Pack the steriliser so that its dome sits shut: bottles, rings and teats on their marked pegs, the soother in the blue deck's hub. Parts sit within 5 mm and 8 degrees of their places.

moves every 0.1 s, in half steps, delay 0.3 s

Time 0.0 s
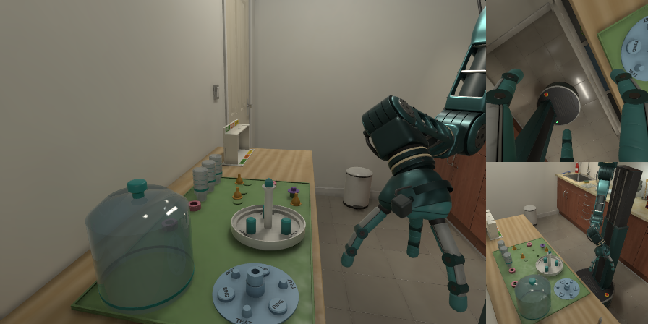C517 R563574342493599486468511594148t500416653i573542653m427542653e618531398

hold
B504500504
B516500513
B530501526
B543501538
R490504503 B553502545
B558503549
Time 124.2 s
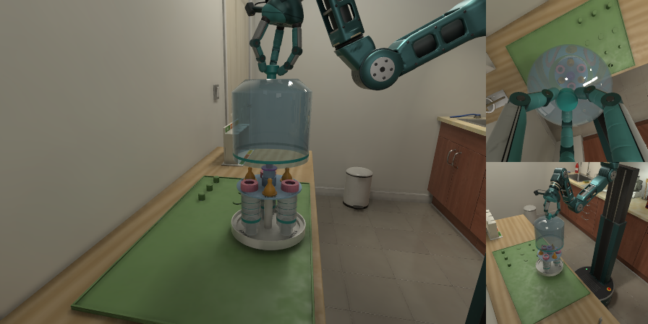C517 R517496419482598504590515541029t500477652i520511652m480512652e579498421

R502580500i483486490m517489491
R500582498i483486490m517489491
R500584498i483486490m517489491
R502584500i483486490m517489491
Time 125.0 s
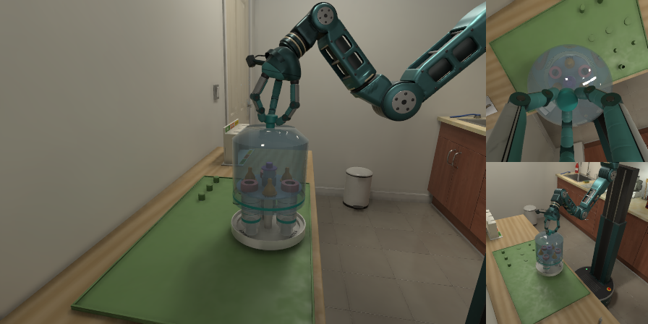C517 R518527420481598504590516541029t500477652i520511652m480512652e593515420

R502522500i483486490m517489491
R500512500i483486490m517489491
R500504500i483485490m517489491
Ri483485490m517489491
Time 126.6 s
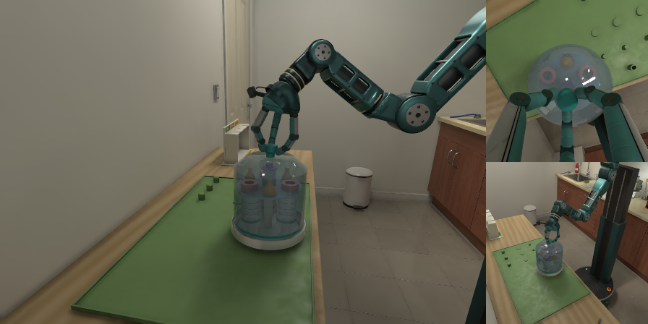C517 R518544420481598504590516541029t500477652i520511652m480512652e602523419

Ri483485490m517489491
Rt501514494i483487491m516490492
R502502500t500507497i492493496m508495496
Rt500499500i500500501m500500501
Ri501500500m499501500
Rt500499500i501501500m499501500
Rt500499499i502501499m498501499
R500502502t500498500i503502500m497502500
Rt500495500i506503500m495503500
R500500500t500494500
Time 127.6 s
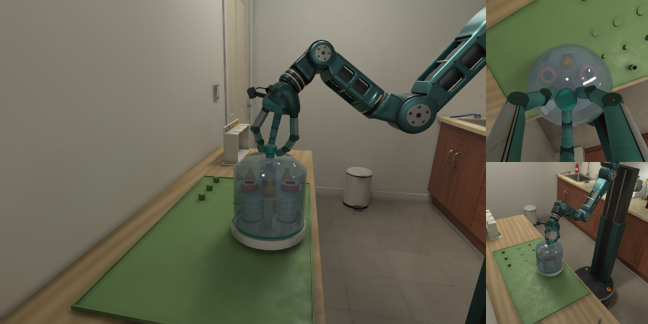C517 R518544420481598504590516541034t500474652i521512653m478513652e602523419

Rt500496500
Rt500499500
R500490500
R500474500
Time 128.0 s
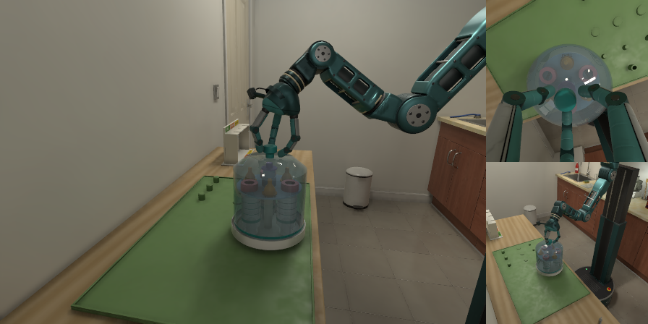C517 R518544420481598504590516541046t500468652i527515653m474515652e602523419

R520462498500500502500
R550460498500498506500t500499500i501501500m499501500
R576462498499496510500t500494500i506503500m494504500
R592464498499494512500t500488500i511506500m489506500
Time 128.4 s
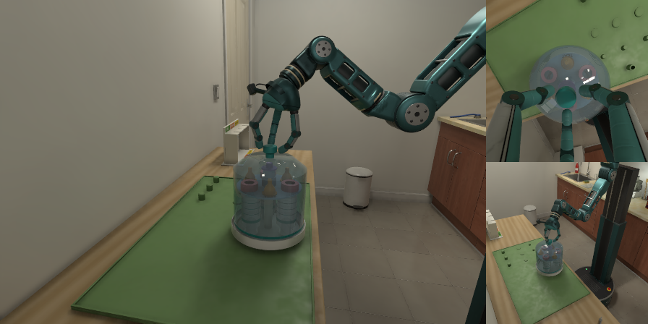C517 R518540420480598504590516541046t500468652i527516653m473515652e601522419

R598470498499494514500t500484500i514508500m486508500
R600474498499494516500t500483500i516509499m484509500
R588478497499496512500t500484500i514508499m485508500
R572482498499496508500t500490500i510506500
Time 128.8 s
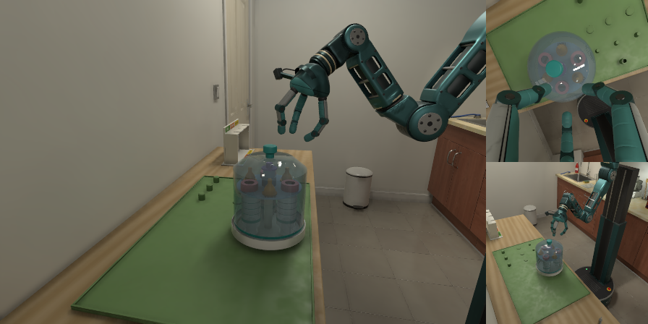C517 R538531419470595503586526544068t500457652i536521653m464521652e614530419

R550488498500498504500
R530494499500500502500
R514498499
hold
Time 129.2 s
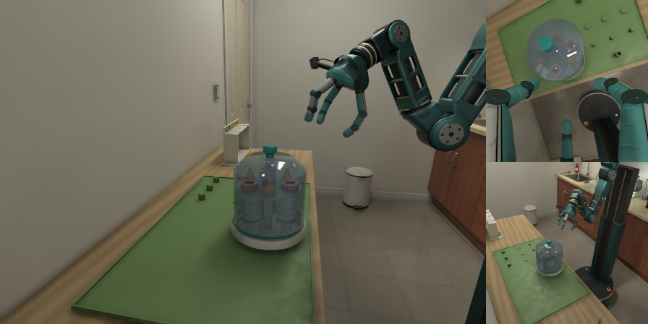C517 R553527418462593502583533546098t500442652i549528652m451528652e624534419

R500500500
hold
hold
hold
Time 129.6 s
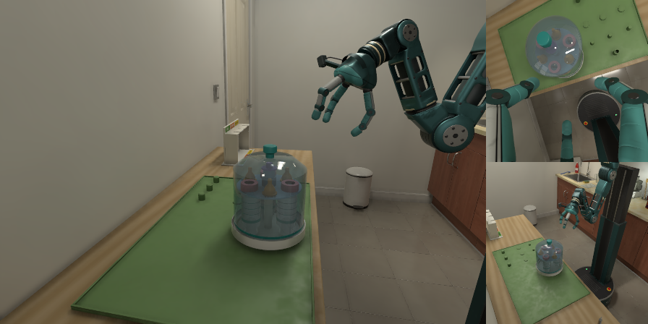C517 R555527418462593502582533546100t500442652i550529653m450529652e627535419

hold
hold
hold
hold
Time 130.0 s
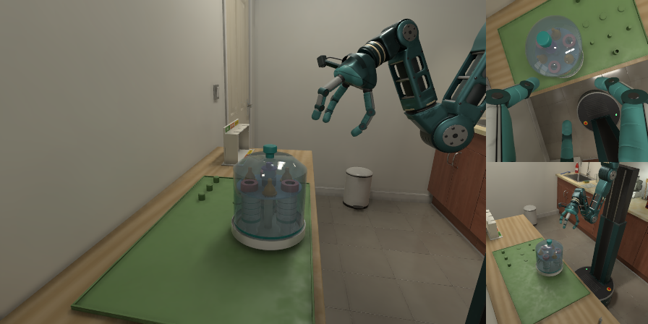C517 R556527418462593502582533546100t500442652i550529653m450529652e627535419

hold
hold
hold
hold
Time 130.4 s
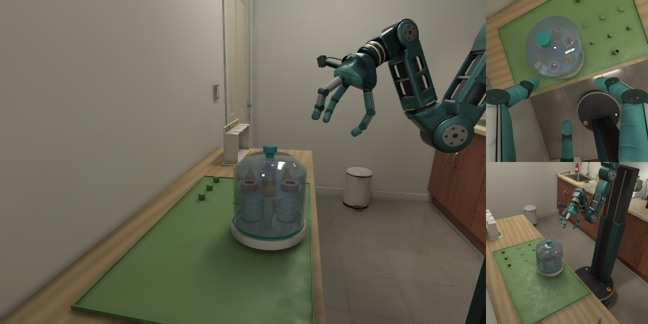C517 R556527418462593502583533546100t500442652i550529653m450529652e627535419

done
